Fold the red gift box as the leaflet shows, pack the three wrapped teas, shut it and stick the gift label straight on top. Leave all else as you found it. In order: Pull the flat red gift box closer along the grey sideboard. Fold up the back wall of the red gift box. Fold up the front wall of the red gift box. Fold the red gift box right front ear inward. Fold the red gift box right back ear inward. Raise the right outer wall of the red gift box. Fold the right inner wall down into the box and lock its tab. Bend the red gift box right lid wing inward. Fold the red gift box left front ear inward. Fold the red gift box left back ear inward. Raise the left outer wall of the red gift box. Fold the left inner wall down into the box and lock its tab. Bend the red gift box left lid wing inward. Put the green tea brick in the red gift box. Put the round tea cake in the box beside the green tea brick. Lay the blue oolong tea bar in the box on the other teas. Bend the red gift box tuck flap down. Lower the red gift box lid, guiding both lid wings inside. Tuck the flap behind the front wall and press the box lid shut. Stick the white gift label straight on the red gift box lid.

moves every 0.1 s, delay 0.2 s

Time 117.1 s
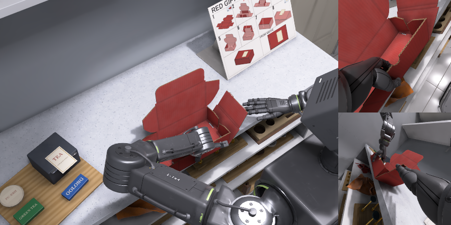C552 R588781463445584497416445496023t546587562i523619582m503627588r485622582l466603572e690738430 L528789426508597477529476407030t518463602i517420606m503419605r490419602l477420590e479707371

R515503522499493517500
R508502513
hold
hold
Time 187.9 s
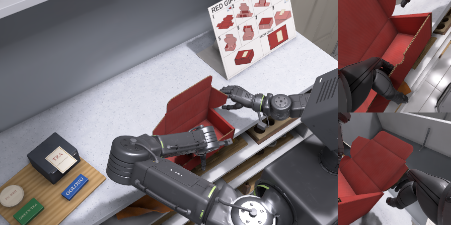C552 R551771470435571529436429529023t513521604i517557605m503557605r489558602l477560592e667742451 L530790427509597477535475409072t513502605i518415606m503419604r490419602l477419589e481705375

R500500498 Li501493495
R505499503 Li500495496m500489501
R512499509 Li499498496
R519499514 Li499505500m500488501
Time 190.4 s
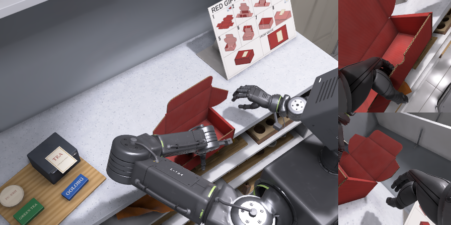C552 R566771473436571531436429531024t513521604i517558605m503558605r489558602l477560592e679733447 L530789427509597477535475410069t513502605i518422606m504419605r490419602l477419589e481705375

R502501503500481498500e502498499
R503503503499483497500 Li500496499
R503503504500485497500
R503501503499485498500t500499500
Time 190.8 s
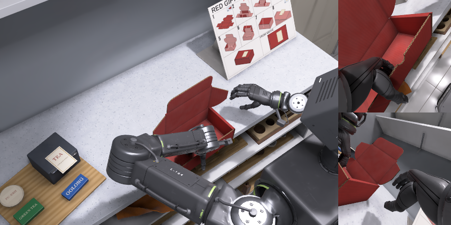C552 R566771473432570519432429518047t513510604i517569605m503569605r489570602l477572592e680732447 L530789427509597477535475410070t513502605i517419606m503419605r490419602l477419589e481705375

R503500502499482498500 L500497496503499501500
R503499502499477498500 L501479494513497505500e495495492
R503499501499472497500 L499462492521501507500i500502500e489488482
R505499500500469497500e484483516 L496451489526510507500m500503500e483480468
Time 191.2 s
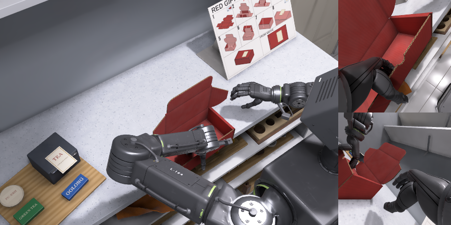C552 R567771474431572507428430506048t513509604i517570605m503569605r489570602l477572592e677721455 L530789426508597479535478409074t513502605i518416605m504414606r490419602l477419589e481705374

R505499497500475490500e479481518 L485455479520520505500m500511501e476477447
R502498496501486482500 L471467468511527504500m500512500e472482422
R499496496503498475500e490479510 L457480460501529503500m500508500e473489405
R499494495504507473500e494461509 L448489455494529502500i500501501e482493399
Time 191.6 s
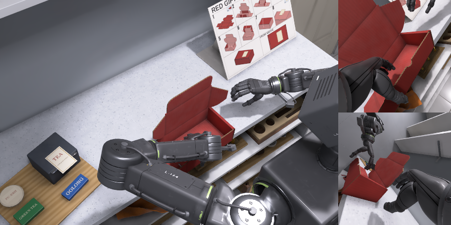C552 R569771474436575487426434484048t513509604i517570605m503569605r489570602l477572592e671715461 L528775424499600503525503403073t512502605i518419605m504413606r490419602l477419589e474698360

R504494492504515477500e499459504 L444493455489528501500m500502500e493492408
R511496487503522484500 L444495456488527501500e501494419
R515499483501527490500 L446497457488528500500e507502430
R517501480500530494500 L451501455490529500500e510513437
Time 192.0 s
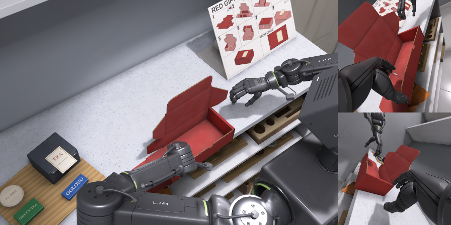C552 R569770472458591493410458488048t513509604i517570605m503570605r489570602l477572592e671703462 L511772409497600496493496400070t513502605i518419606m504419606r490419602l477419589e470696329

R503501474499528493500e493484504 L469511451495529498500e512522443
R481501465498523490500e467490518 L492524448501526497500
R461502457497519487500e438498530 L513535447507523495500
R451502452496517485500e422506533 L525541448510520495500
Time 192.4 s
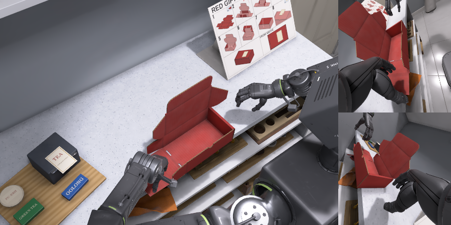C552 R573770466465594506408465518048t513509604i517570605m503570605r489570602l477572592e670697463 L497773394495599489463488408070t513502605i518420606m504419606r490419602l477419589e474701309

R448503450495516484500e409514528 L524534458509515495500
R448504450494517484500e401514520
R456512457491517481500e402509511 L508508488
R468524470488517477500e413504502
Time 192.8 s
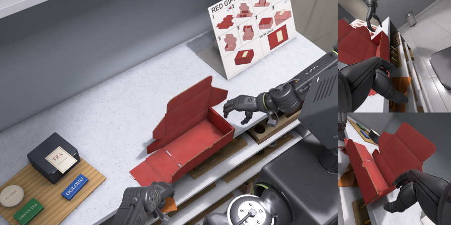C552 R558771452483598506409482537048t513509604i517570605m503570605r489570602l477572592e643699472 L504785379500600499444499417070t513502605i518420606m504419606r490419602l477419589e479705297

R480536484486515474500e431504496
R489545495484511474500e448508493
R493544500487507480500e463513493
R496539502491504488500
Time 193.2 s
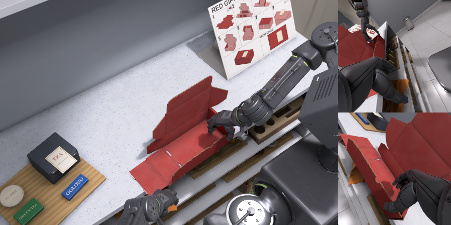C552 R548780442509599494416511554048t513509604i517570605m503570605r489570602l477572592e618701472 L504786378500600500442500418070t513502605i518420606m504419606r490419602l477419589e479705297

R499528502
hold
R503510500
hold
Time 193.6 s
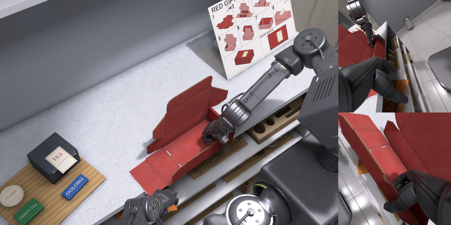C552 R546790442522596484422527556048t512508604i517567605m503568605r489570602l477572592e612705470 L505786378500600500442500418070t513502605i518420606m504419606r490419602l477419589e479705297

R503509500t500502500i501504501m501502501
Rm501503501
Ri501506501m501504501
Rt500503500i501506501
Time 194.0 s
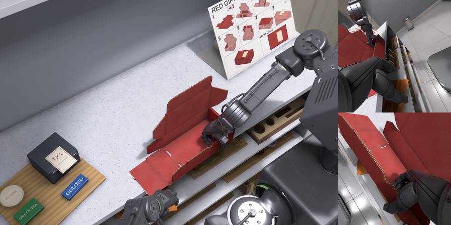C552 R546790442521597484421526556047t512507604i517567605m503568605r489570602l477572592e612705470 L505786378500600500442500418070t513502605i518420606m504419606r490419602l477419589e479705297

Ri501507501m500505501 L501500502
Rt500503501
Ri502508501m500505501
Rt500503501i502509501m500506501
hold
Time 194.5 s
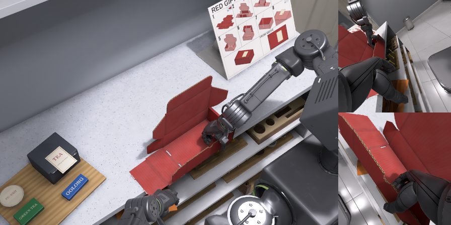C552 R546790442521597485421526556047t512508605i517567605m503568605r489570602l477572592e612705470 L505786378500600500442500418070t513502605i518420606m504419606r490419602l477419589e479705298

Ri502509501
Ri502509501
Ri502510500m500505501 Lt501500500i500499499
Rm500505501 Lt517491501i501492497m500496500r500499500
Ri502511500 Lt540468494i502479492m500487499r499492499l499497499
Rt501503499 Lt547446480i503471485m500468493r498480495l496493496
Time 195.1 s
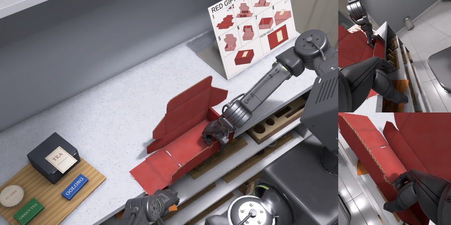C552 R546790442520597485421525556047t512509605i517568605m504570605r489570602l477572592e613705470 L505786378500600500442500418070t516501605i518418605m504418606r490418602l477419589e479705298

Ri502511500 Lt529432465i504473483m500461484r497471489l492483487
Ri503512500 Lt497437461i503483487m500468482r497471483l492483486
Lr498484489l493485486
Ri503513500 Lt486483489i501493494m500493494r499492493
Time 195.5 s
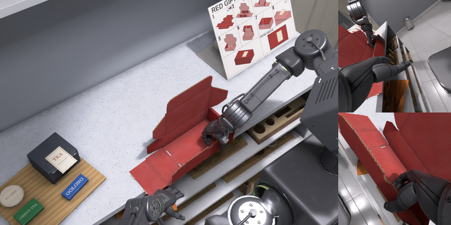C552 R546790442521597485421526556045t513511604i517568605m504570605r489570602l477572592e613705470 L505786378500600500442500418037t564432574i522386588m503378592r487389592l471406581e479705298

Rt499500501 Lt492494497m500497497r499494494
Ri502514500 L501501501499499501500t496498499m500499499
Rt499499501 L508503504497492502500m500499498
Ri503515500m499505502 L516506507494486503500i500500499m500498498e495504512
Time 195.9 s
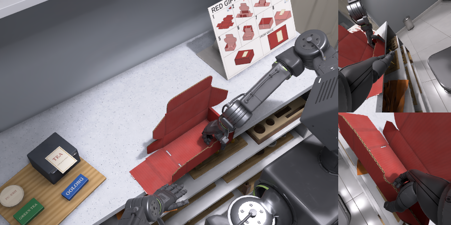C552 R546790442521597485421526556046t513510605i518568605m504570605r489570602l477572592e612705470 L505786378500600500442500418025t548413562i523379582m503372587r485379583l467400575e479705298

L523508510493480503500m500499498e492509520
Ri503515499 L524509514493478503500m500499498
L519508520494478503500
Rt500501499i503516498 L510507526495482503500
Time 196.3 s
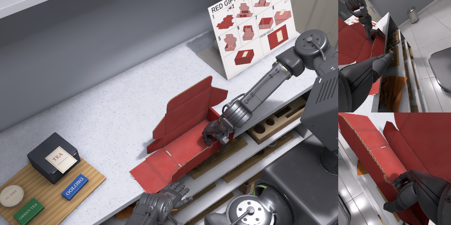C552 R546790442520597485421525556048t513508605i518568606m504570605r489570602l477572592e613705470 L511788380497600492458492410024t546413562i523380581m503371586r485378582l467399575e476707303

Rm499505501 L495506528498493501500i500500501
Ri502514499 L481505528501505500500
Rt500501500i501512500 L472505525503515499500m500500501
Ri501510500 L469504524505520498500
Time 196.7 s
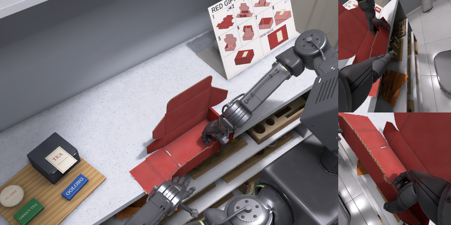C552 R546790442520597485421525556050t513509604i519573605m503569606r489570602l477572592e613705470 L511791387497599488469487406025t546413562i523379581m503371585r486378582l467399574e473710313

L470504525505522498500i500500499l500498497
Ri500508500 L473503528505523498500r498500500
Rt500499500 L478504532505523497500i500500499r497500500
Ri500507500 L485504536506523496500m500503503
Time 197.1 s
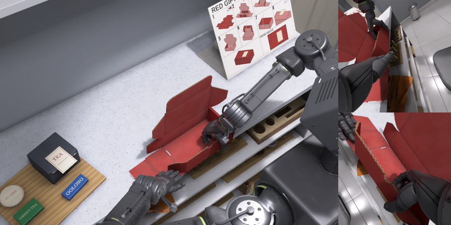C552 R546790442520597485421525556050t513510604i519573605m503570606r489570602l477572592e613705470 L502792395496600493447492415025t546413562i523380581m504371586r487379582l467399574e471708320

Ri500507500 L497505540506519495500m499499499r499500500
Ri500506500 L509506543506516495500r501500500
Rm501504500 L520506543504511497500m498496494
Ri500505500 L525505539503507498500m498495494
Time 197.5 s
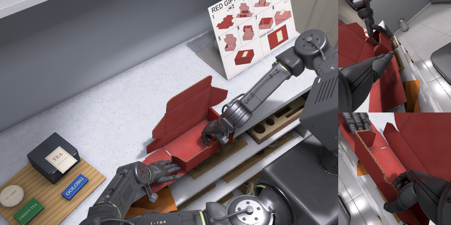C552 R546790442520597485421525556050t513509604i518573605m503570606r489570602l477572592e613705470 L499794407501600500429500429024t546413562i523380581m505373588r484378582l467399574e470711331

L520503527i500499500m499498497
Ri499505500 Lm500499498
Rt500501501 Lt497498500m501500500
Ri500505501 L502501500i501499499m501502502
